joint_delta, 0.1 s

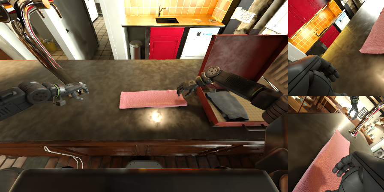R joints 73 55 -88 75 128 -65 -83, 527 -258 69, 0 11 -99, 3 99 11, 37, tips 12 15 105, 18 64 106, 3 64 105, -11 64 102, -23 66 91. L joints 61 91 -75 120 76 -31 9, 468 342 140, 16 -7 -98, -90 41 -17, 32, tips 13 -17 105, 17 -62 105, 3 -62 105, -10 -62 102, -23 -64 92. Torso joints 864. Base. Head 0 52. Camera 129 0 567, 61 0 -79, 0 -100 0

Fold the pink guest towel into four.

R509503498505501496507499t500500500i500501500m500501500r500499500l500500500 L511503502503509490496499t500501500i500500500m500499500l500500500 T487 B500500500
